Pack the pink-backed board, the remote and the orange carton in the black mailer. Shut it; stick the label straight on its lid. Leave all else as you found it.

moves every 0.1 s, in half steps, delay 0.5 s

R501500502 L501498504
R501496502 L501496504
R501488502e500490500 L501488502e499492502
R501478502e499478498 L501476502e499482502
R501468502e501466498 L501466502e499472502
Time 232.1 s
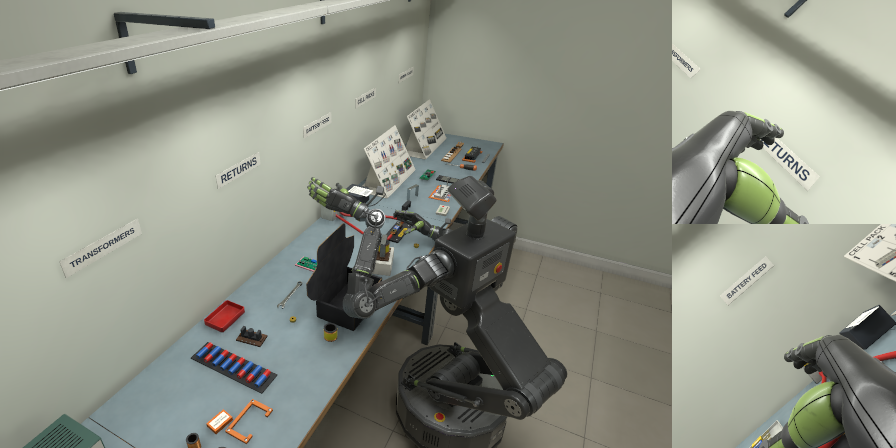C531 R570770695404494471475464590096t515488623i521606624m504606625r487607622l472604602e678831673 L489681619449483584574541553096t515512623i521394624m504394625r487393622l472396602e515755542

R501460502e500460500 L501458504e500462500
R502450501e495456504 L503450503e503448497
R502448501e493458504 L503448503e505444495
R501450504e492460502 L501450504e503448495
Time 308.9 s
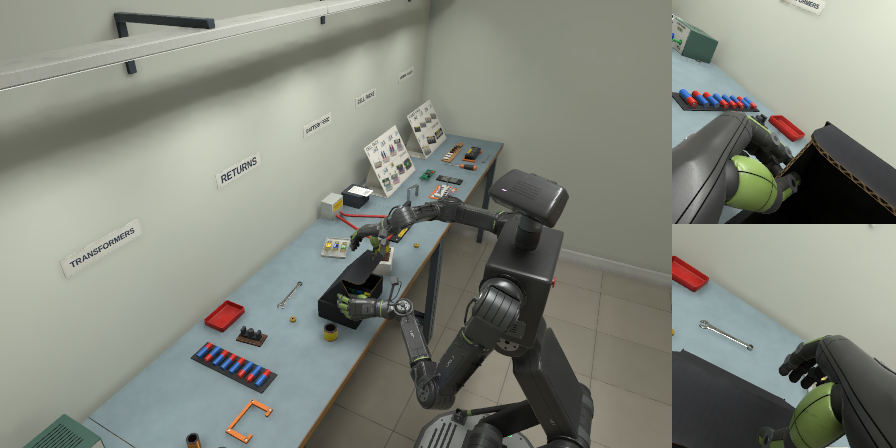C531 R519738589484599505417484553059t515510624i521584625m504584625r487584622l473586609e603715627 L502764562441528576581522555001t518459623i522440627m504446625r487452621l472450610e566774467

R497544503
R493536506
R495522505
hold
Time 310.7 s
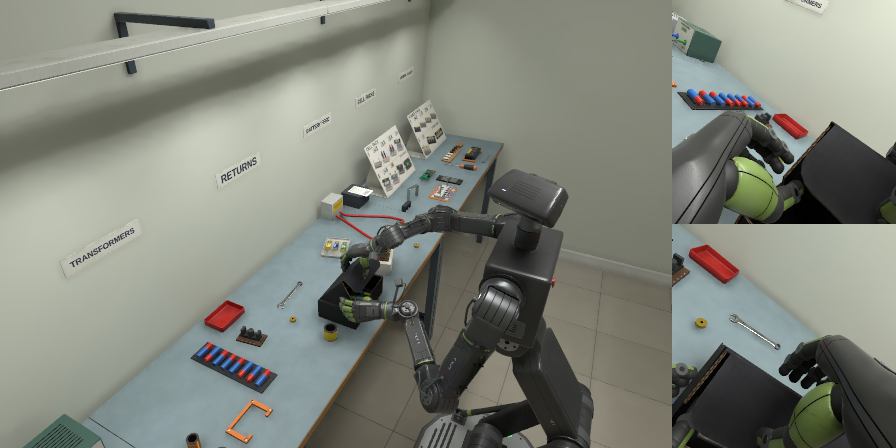C531 R513751580488599507413486548060t516509625i521584625m504584625r487584622l473586609e595719618 L508764557442530575581521554039t517479624i520424626m504428626r487430623l471427611e569775462

L436490507455558494500
L433500529455556494500
L438500532459550495500
R505500503500500500500 L443500532461548494500
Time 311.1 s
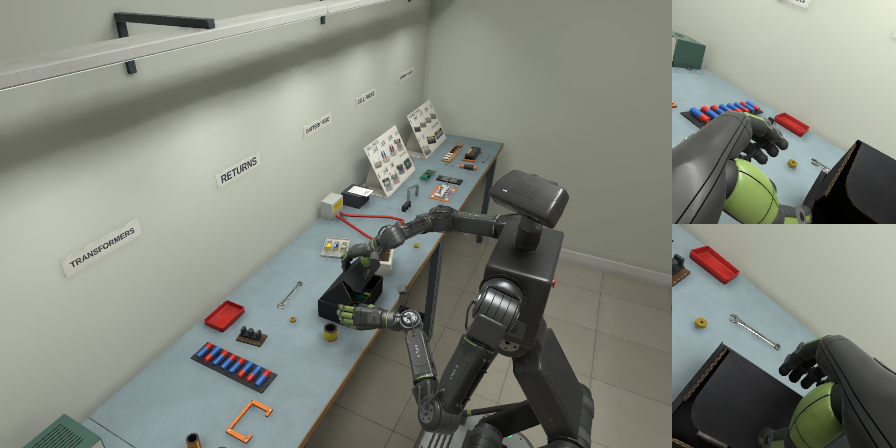C531 R513751580488599507413486548059t515510624i521584625m504584625r487584622l473586609e595720618 L506759541460545580591527530065t516493624i521413625m504413625r488414622l472411609e558761437

L444500532464546496500
Rt499502500 L445502534464544496500
R502498501t499502501 L448512545462546496500
L456520560458550497500t499500500
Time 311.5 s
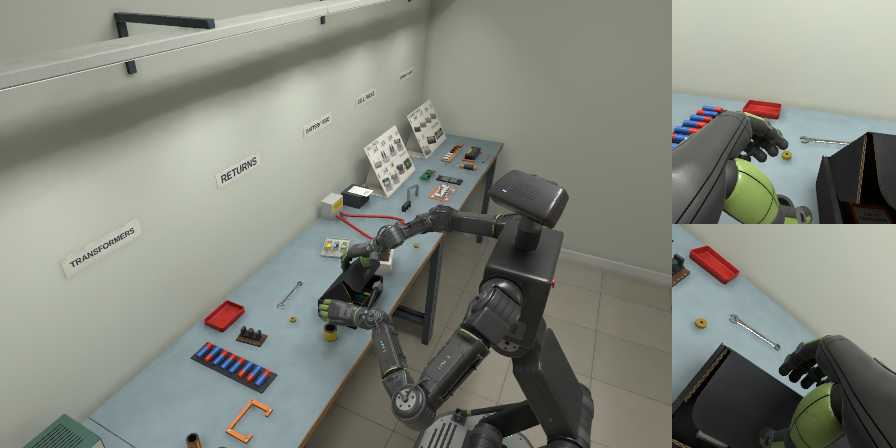C531 R513751580488599507413486548059t514510624i521584625m504584625r487584622l473586609e595719618 L495760544490569572596526488065t516493624i521413625m504413625r488413622l472411609e543742432

L470528571460550497500
L485536575464546496500
R504502501 L498540567470538498500
R506506498 L509534547479526500500
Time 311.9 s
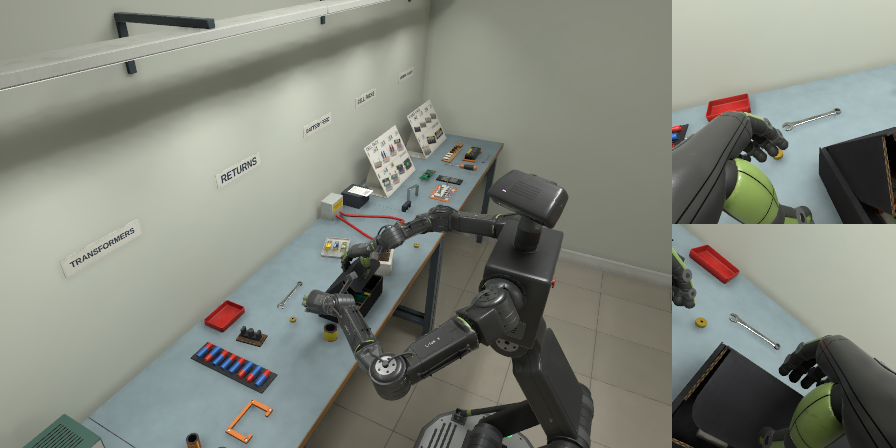C531 R513751580488599507413486548058t515510624i521584625m504584625r487584622l473586609e595720618 L483763551518588545583511446065t516493624i521413625m504413625r488413622l472411609e526723447

R509510495 L514528527486516502500
R509512495t499501499 L520526511
R508512498 L524524506
R508514498 L525522501500500500500
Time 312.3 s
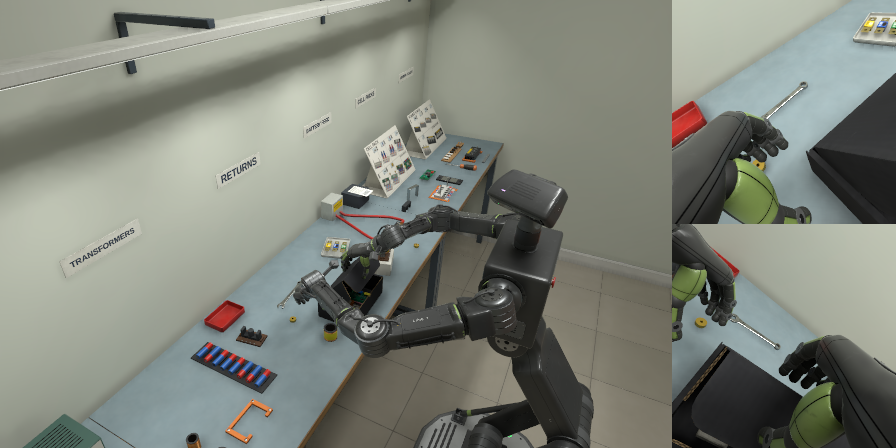C531 R513751581488599507413486548058t515510625i521584625m504584625r487584622l473586609e595719618 L479770566531594512560490420066t515493624i521413625m504413625r488413622l472411609e521720477

R506516498504500505500t499499500 L521516502
R504520499505500511500 L513508501
R501524502506500513500e507510504
R495526504505498509500e504510501 Li500501500
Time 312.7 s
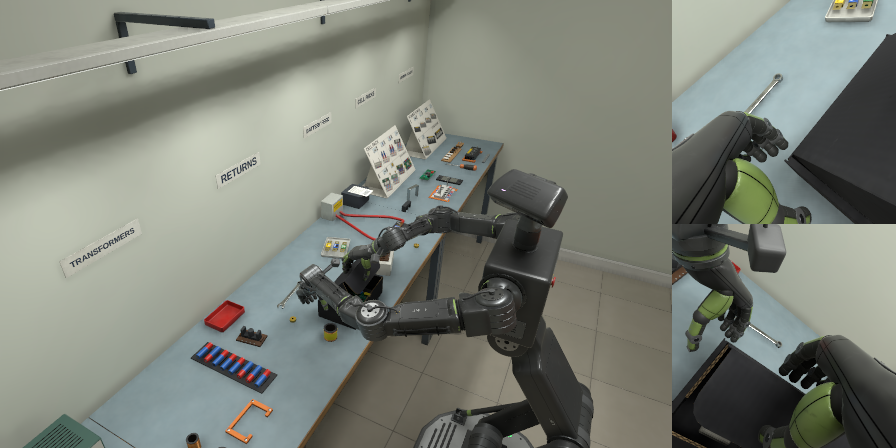C531 R514754580488599507413486548057t515512624i521584625m504584625r487584622l473586609e596721618 L483777569531595504554486417065t515493624i521413625m504413625r488413622l472411609e523722484

R488524508t500501500
R484522511497500497500 Li501501500
R484518511496500493500
R491514507496500493500 Li501502500
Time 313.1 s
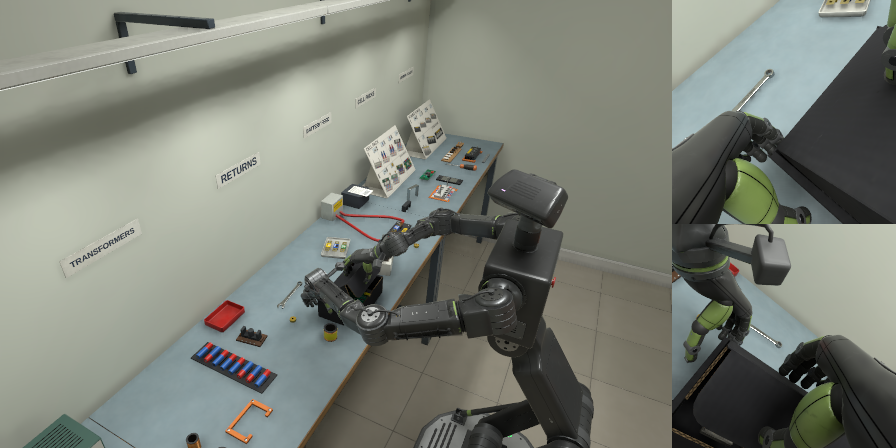C531 R514758580483598510414480548059t515510624i521584625m504584625r487584622l473586609e597723619 L485779569532595504554485417066t515493624i521412625m504413625r488413622l472411609e523723483

R499514502t500504501
R502514499499500496500t500505501
R506514498499500496500t500504500i500499500r500499500l500499500
R511514495t501507500i500497500m500499500r500495500l500495500 Li500502500
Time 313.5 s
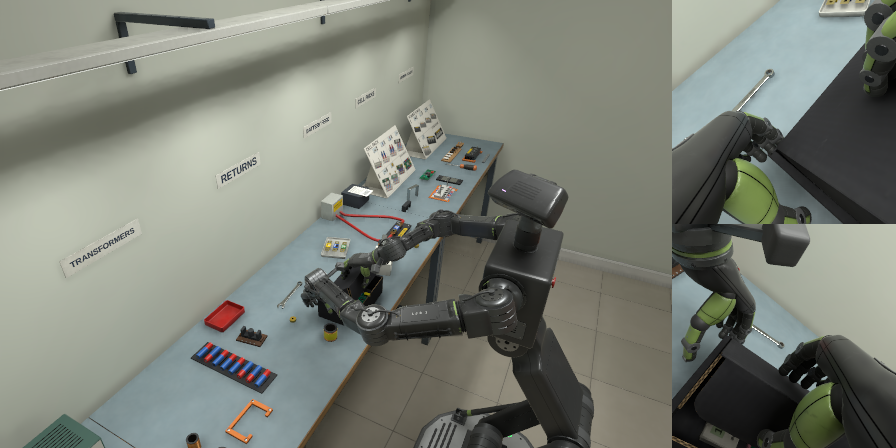C531 R511762581484598509414482547062t515507624i521584625m504584625r487584622l473586609e597725618 L485779569532595504554485417066t515493624i521412625m504413625r488413622l472411609e523723483

R515516494t501510499i500495500m500497500
R517514493t501510500r500499500 Li499502500
R515512494m500495500
R511508495497500497500t500507500
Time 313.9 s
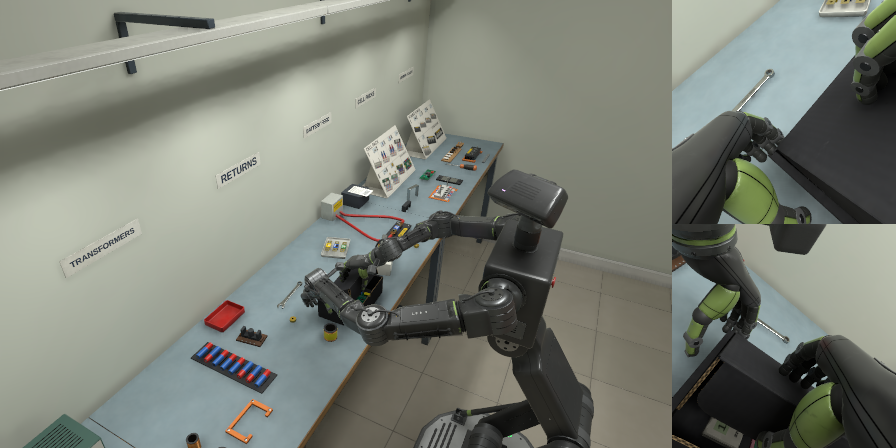C531 R511765581488599508413485548063t515507625i521584625m504585625r487584622l473585609e597726617 L485779569532595504554485417065t515493624i522413625m504413625r488413622l472411609e523723483

R509506495
Li500500501
hold
hold
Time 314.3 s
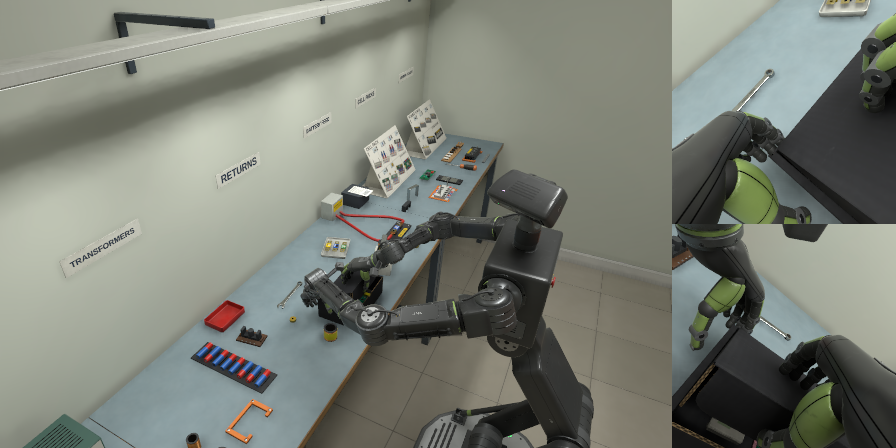C531 R513767581487599508413484548062t515509624i521585625m505587625r487583622l473580610e598727618 L485779570532595504554485417065t515493624i521414625m504413625r488413622l472411609e523723483

hold
L504498501i500500499
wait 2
L504496501
hold
Rt500505500
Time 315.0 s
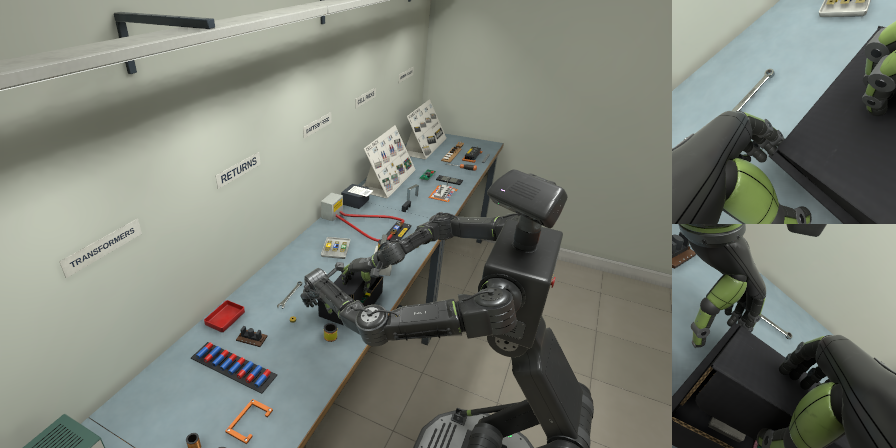C531 R514767580487599508413485548063t515509624i521585625m505588625r487583622l473580610e598727618 L485779570532595504554485417065t515493624i521414625m504413625r488413622l472411609e523723483

R513512494t500502500i500498500m500497500
R520522490t500499500i500501500m500501500r500501500l500501500
R525526487t500498500i500502500m500502500r500503500l500503500
R525526487i500501500
R527528484500500500500e509512502
R525530485501500502500m500497500
R520526488501500502500m500496500
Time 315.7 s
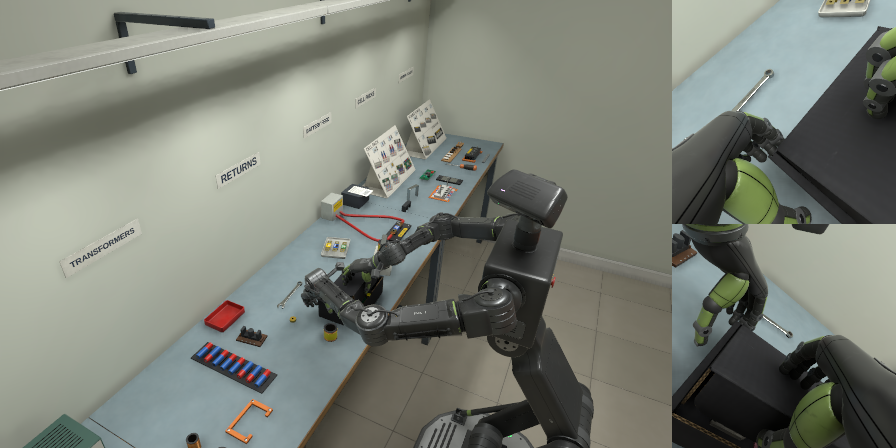C531 R515769580487599508413485548068t515506624i521587625m505590625r487584622l473581610e599728618 L485779570532595504554485417065t515493624i521413625m504413625r488413622l472411609e523723483

R513520494
R507516496500500500500i500499500m500495500
R506516498
Rm500495500
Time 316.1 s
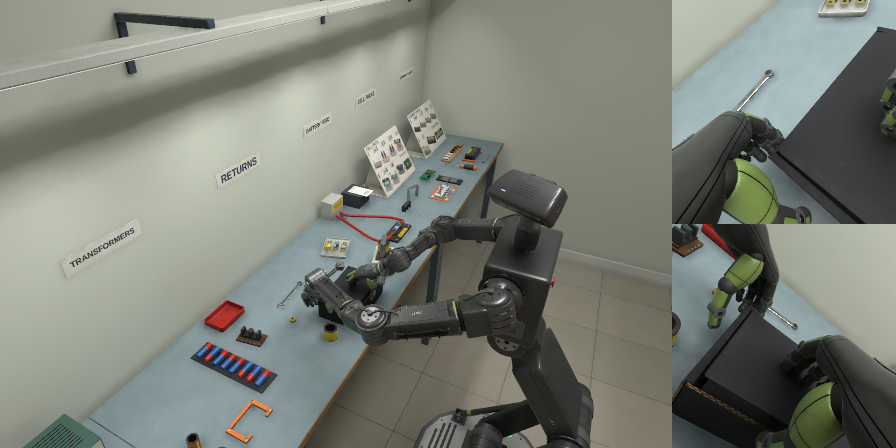C531 R519773577486599508414484548071t515506624i521590625m505594625r487586622l473583610e600731618 L485779570532595504554485417065t515493624i521414625m504413625r488413622l472411609e523723483

R506512498498498499500m500494501
hold
Rm500493501
R505510496t500503500i500494501m500492501r500497500l500498500 L502496499t500496500i500504500m500504500r500504500l500502500
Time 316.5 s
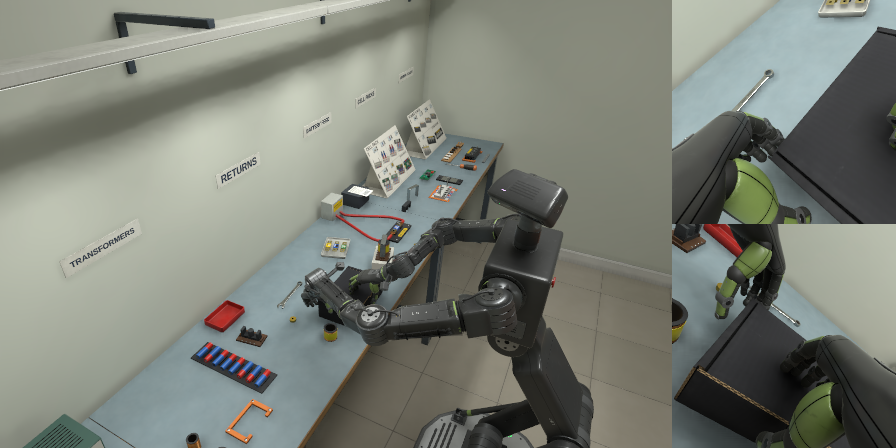C531 R521776577484598509414482548070t515506624i521589625m505593625r487586622l473583610e601733618 L485779570532595504554485417065t515493624i521413625m504413625r488413622l472411609e523723483

R505486496t500512500i500486501m499486501r500488500l500489500 L497476497t500495500i500506500m500505500r500505500l500504500
R508454498m499487501 L492448494t500495500i500501500m500505500r500505500l500504500
R524418504501502504500t500511500i500489500m500488500r500488500l500490500e496464516 L500424485503500512500t500496500m500505500r500505500l500504500
R546396510505504511500t500510500i500487500m500487500r500489500l500496500e508458531 L515416473509502525500t500496500m500505500r500505500l500504500
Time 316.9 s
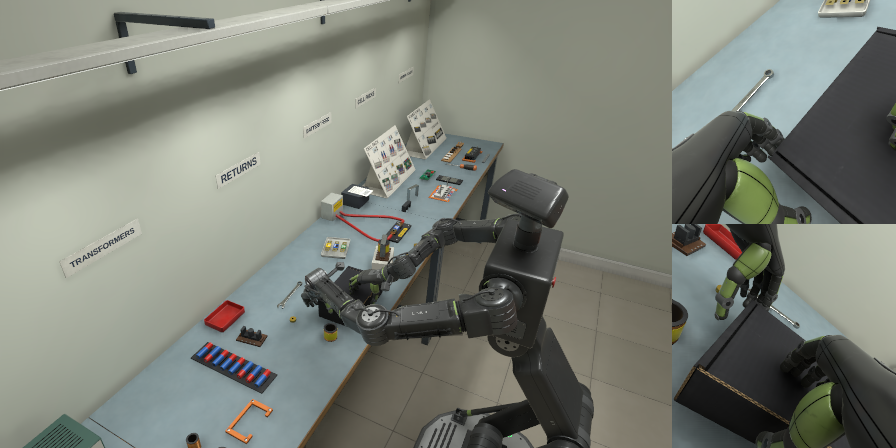C531 R521777577482598509414480547070t515506624i521589625m505593625r487586622l473583610e602734618 L485779570532595504554485417065t515493624i521413625m504413625r488413622l472411609e523723483

R558406530506504515500t500509500i500493500m500487500r500494500l500495500e531464543 L534428466512504536500t500496500m500505500r500505500l500503500
R557426555507506517500t500509500i500493500m500492500r500495499e549472551 L548448464514504544500t500496500m500505500r500505500l500503500
R550440577507506519500t500504500m500494500e568476558 L557462466515506548500t500496500m500505500r500505500l500503500
R545448596508506523500t500501499i500497499m500498499e585480560 L557470468515506546500t500496500m500505500r500505500l500503500
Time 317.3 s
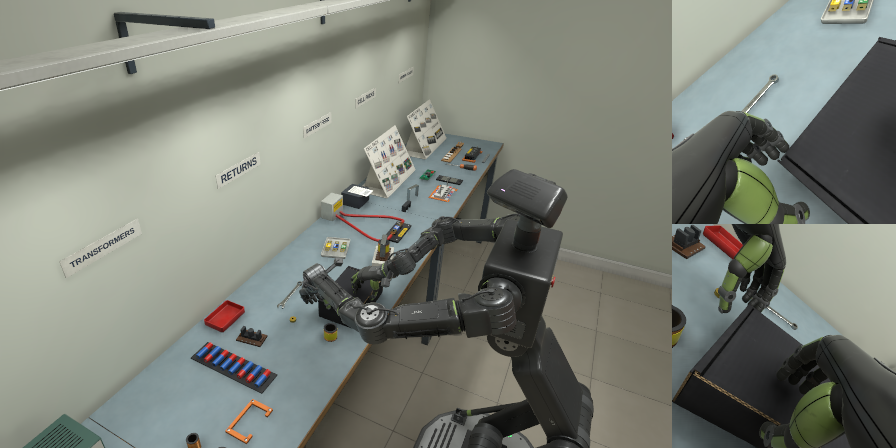C531 R522768577483598509414480548044t515518625i521575626m504579626r487573622l473572610e601730620 L484770568529596505554488417056t515488624i521416625m504419626r488419622l473417610e521719480

R542454607511508524500t500501500m500498500e596480556 L551470474513506540500t500496500m500505500r500505500l500503500
R540458614510508522500m500499500e607480551 L540476481510506530500t500496500m500505500r500505500l500503500
R536460615508508523500i500501500e611482540 L525486487505504519500t500496500m500505500r500505500l500504500
R532464616509508525500t500501500e612482531 L511494495t500496500m500505500r500505500l500504500
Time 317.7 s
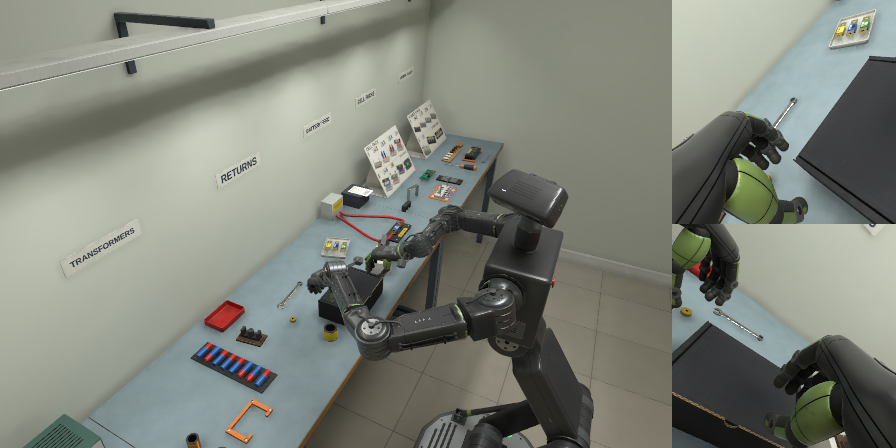C531 R533751588471594515420467550023t515528625i521565626m504566626r487565621l472567610e611723631 L491758561498599514552514416048t515483624i521415625m504425626r488425622l473421610e521716458

R524472618511508524500e605484521 L502498499501500502500t500496500m500505500r500505500l500504500
R516480620510506522500e594486511 L500498500t500496500m500505500r500505500l500504500
R509490616508506521500e576492504 Lt500496500m499505500r500505500l500505500
R500500606507506519500e548498499 Lt500496500m499506500r500505500l500505500
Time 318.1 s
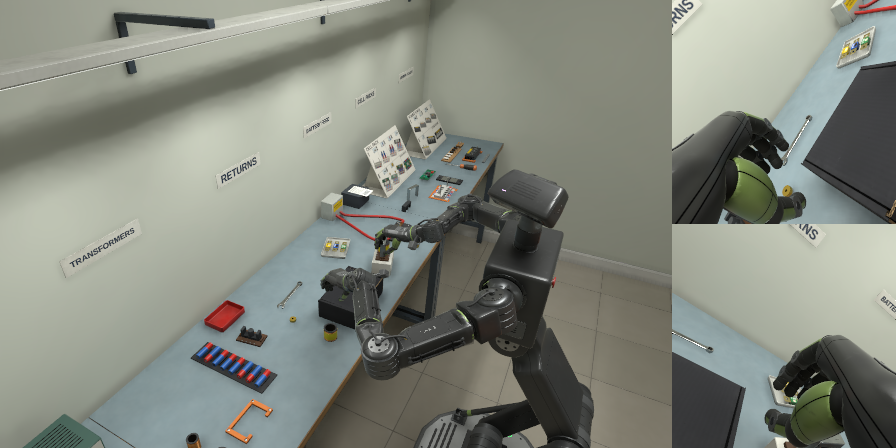C531 R541742612457587524430451551020t515529625i521564625m504564626r487565621l472567610e634719642 L498753556475594523544532416040t515478624i521415625m504432626r488432622l473425610e524718448

R493508589507506517500 Lt500496500m500506500r500505500l500505500
R493510564506504513500 Lt500495500m500506500r500505500l500506500
R494504539504502507500 Lt500496500m500506500r500505500l500506500
R498500515 Lt500495500m500506500r500505500l500506500
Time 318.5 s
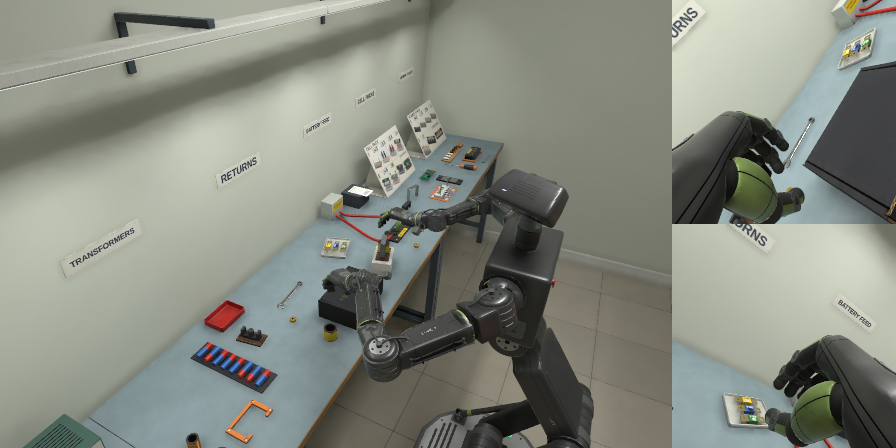C531 R544737638444577532441436550020t515529625i521564625m504564626r487565621l472567610e654716645 L498753556474594523544533416032t515473625i521415625m504438626r488438622l472431610e524718448

Lt500495500r500504500l500506500
Lt500495500l500506500
Lt500495499l500505500
Lt499495500
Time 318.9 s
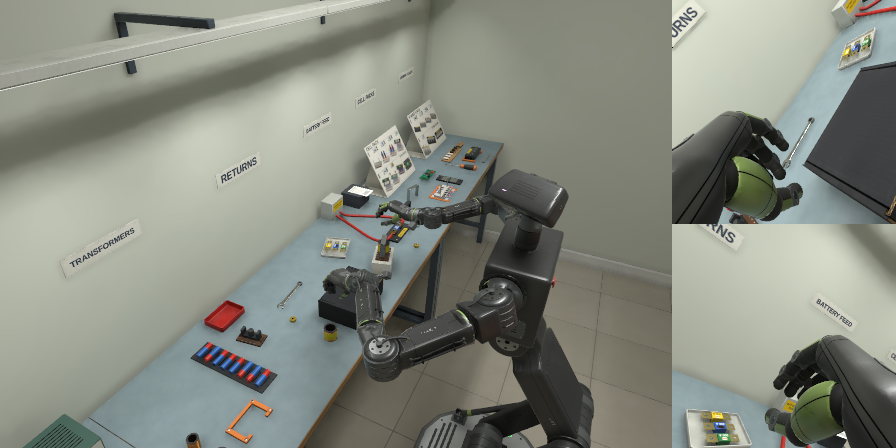C531 R542739653439570537449430549020t515529625i521564625m504564626r487565621l472567610e659717644 L498753556474594523544532416023t515468625i521415625m504446626r488445622l472438610e524718448

hold
R501496498501500502500 L499498498t500496500
Lt501497499i500504500m500501499r500491500l500491500
Lt500498500m500500499r499499500l500496500
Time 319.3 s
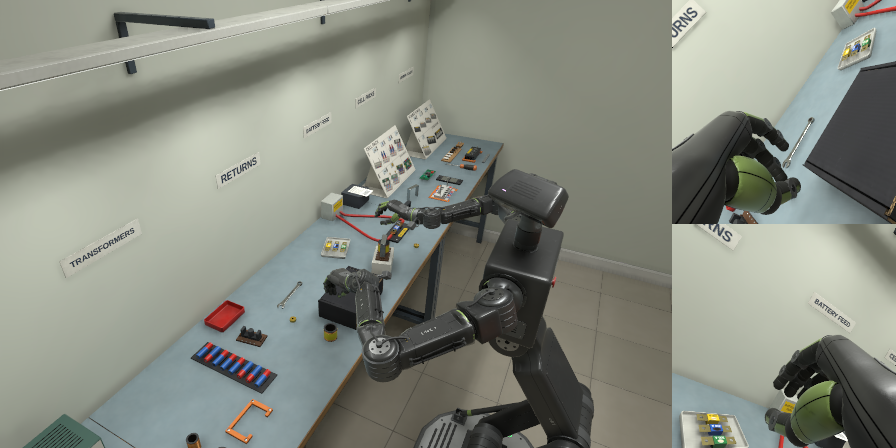C531 R542739653439570537449429549020t515529625i521564625m504564626r487565621l472567610e659717644 L498753556474594523544532416015t516462624i521415625m504450626r488449622l472445610e524718448

R499498498 L501498498i500505500r500503500l500503499
Li500505500r500505500
R501498498 Li500505500
Li500505500
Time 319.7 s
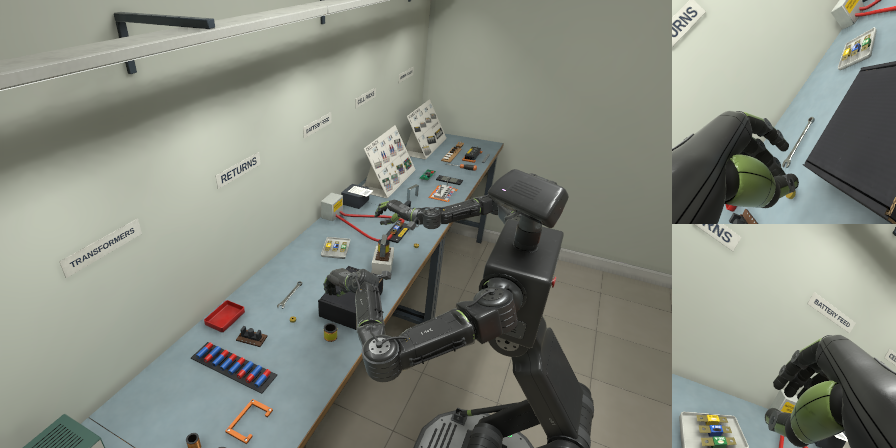C531 R542739653438569537450429549020t515529625i521564625m504564626r487565621l472567610e659717644 L498753556474594523544532416011t515458625i521415625m504450626r488448622l472446610e524718448

Li500504500
Li500504500
Li500504500 B500499500
Li501504500 B502495500
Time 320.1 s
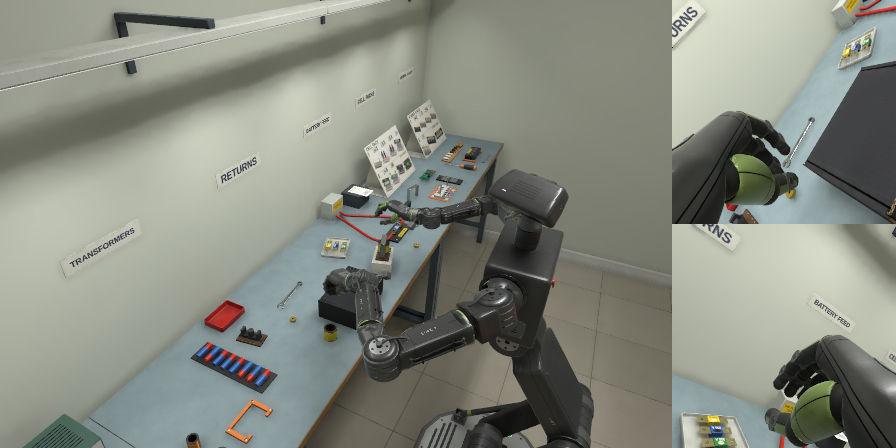C531 R542739653438569537450429549020t515529625i521564625m504564626r487565621l472567610e658717644 L498753556474594523544532416007t515457625i521423625m504449625r488449622l472447609e524718448

Li501504500 B505488500
Li500504500 B509479500
Li500504500 B512471500
Li500504500 B514463500
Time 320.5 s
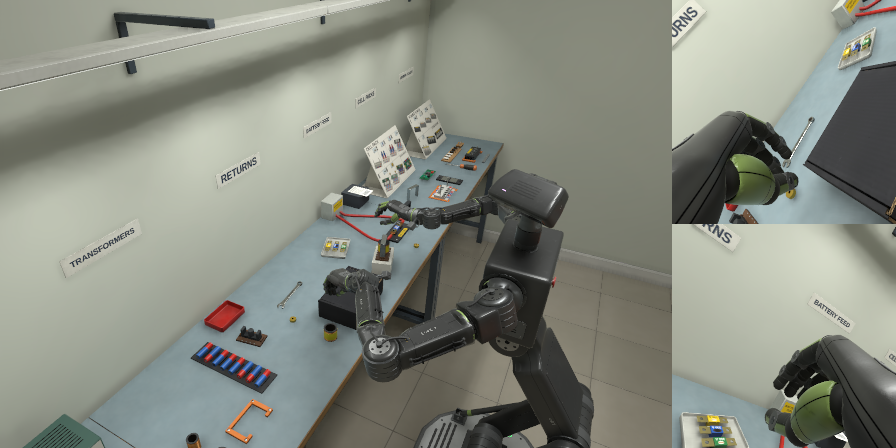C531 R542739653438569537450429549020t515529625i521564625m504564626r487565621l472567610e659717644 L498753556474594523544532416004t515457625i520428625m504449625r488449622l472447609e524718448

Li500504500 B517457500
Li500504500 B519452500
Li500504500 B521447500
Li500504500 B523443500
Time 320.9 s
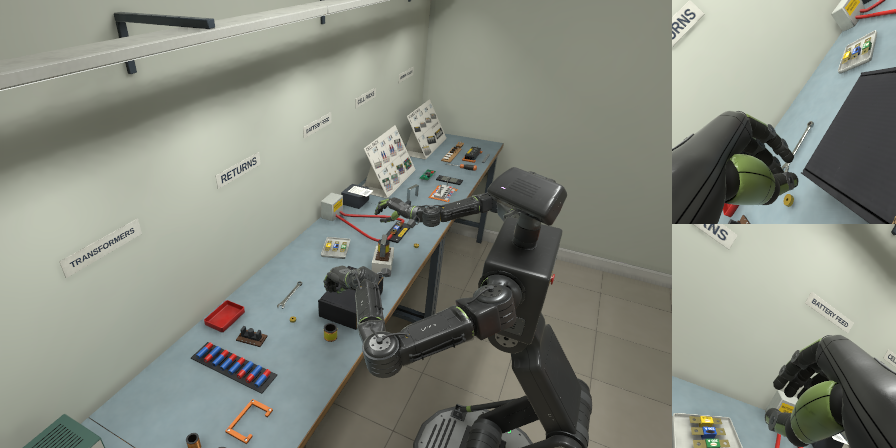C531 R543738661438569537450429549020t515529625i521564625m504564626r487565621l472567610e659717653 L499753564475594523544533416001t515457625i521433625m504449625r488449622l472447609e525718457

Li500504500 B524440500
Li500505500 B525438500
Li500505500 B525436500
Li500505500 B525436500
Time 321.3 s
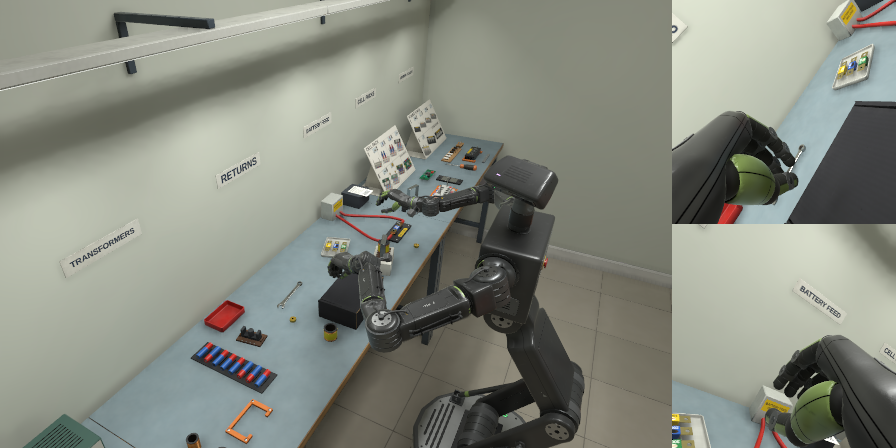C531 R546739683438569537450429549020t515529625i521564625m504564626r487565621l472567610e663717675 L502753586474594523544533416000t515457625i521438625m504449625r488449622l472447609e529718478

Li500505500 B525437500
Lt500498499i500501500 B524439500
Lt500494498i500502499m500502500 B523442500
B521447500
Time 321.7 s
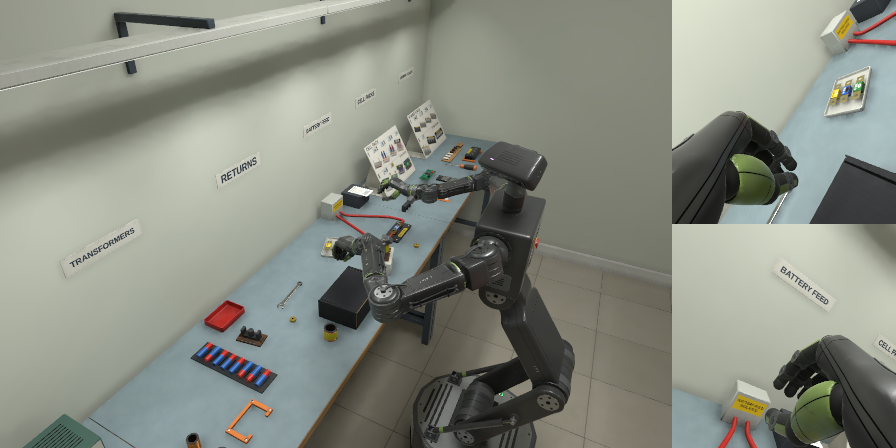C531 R550739712438569537450429549020t515529625i521564625m504564626r487565621l472567610e667717703 L506753615474594523544532416000t515457625i521444625m504449625r488449622l472447609e533718506

B520452500
B517457500
Li499502499 B515463500
B512471500
